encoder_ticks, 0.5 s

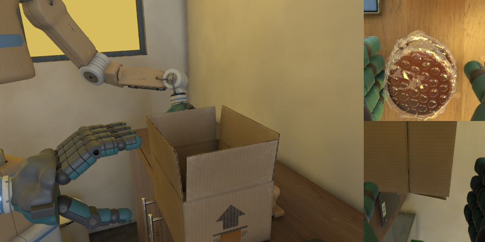R joints 0 0 90 82 -54 -85, 540 -30 207, 59 80 -12, 8 9 99, 146, tips 0 -88 180, 43 84 184, 14 84 184, -14 84 184, -43 84 184. L joints 4 35 83 -128 73 -140, 477 411 53, 27 -27 -92, -70 -71 0, 126, tips 0 77 180, 43 -74 184, 14 -74 184, -14 -74 184, -43 -74 184. Torso joints 682. Camera 866 -414 472, -42 85 -31, 90 43 -4
2049,2050,3071,2982,1439,1082,146,0,-88,180,43,84,184,14,84,184,-14,84,184,-43,84,184,2095,2449,2989,596,2878,450,126,0,77,180,43,-74,184,14,-74,184,-14,-74,184,-43,-74,184,682

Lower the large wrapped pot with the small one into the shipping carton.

2049,2050,3071,2982,1438,1082,146,0,-87,181,43,84,184,14,84,184,-14,84,184,-43,84,184,2095,2448,2989,593,2877,451,114,0,70,180,43,-68,184,14,-68,184,-14,-68,184,-43,-68,184,682
